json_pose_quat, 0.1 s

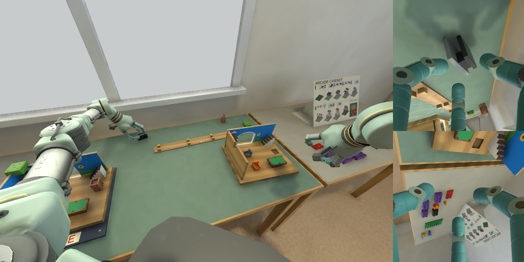R 581 -279 229, 59 -4 -81, 78 28 56, 49, tips 0 -41 146, 25 15 147, -24 14 147. L 615 541 53, 37 -34 -86, 67 75 0, 40, tips 0 37 147, 20 -11 147, -20 -12 147. Base. Camera 108 27 589, 74 24 -63, 31 -95 0
{"right": {"position": [0.581, -0.279, 0.229], "rotation": [0.262, 0.575, 0.756, 0.170], "gripper": 0.049, "thumb": [0.000, -0.041, 0.146], "index": [0.025, 0.015, 0.147], "middle": [-0.024, 0.014, 0.147]}, "left": {"position": [0.615, 0.541, 0.053], "rotation": [0.243, 0.344, 0.902, -0.093], "gripper": 0.040, "thumb": [0.000, 0.037, 0.147], "index": [0.020, -0.011, 0.147], "middle": [-0.020, -0.012, 0.147]}, "base": [0.000, 0.000, 0.000]}

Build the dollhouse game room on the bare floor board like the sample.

{"right": {"position": [0.580, -0.279, 0.229], "rotation": [0.261, 0.575, 0.756, 0.170], "index": [0.024, 0.014, 0.147], "middle": [-0.025, 0.014, 0.146]}, "left": {"position": [0.621, 0.537, 0.033], "rotation": [0.243, 0.345, 0.902, -0.093], "gripper": 0.039, "index": [0.019, -0.011, 0.147]}}
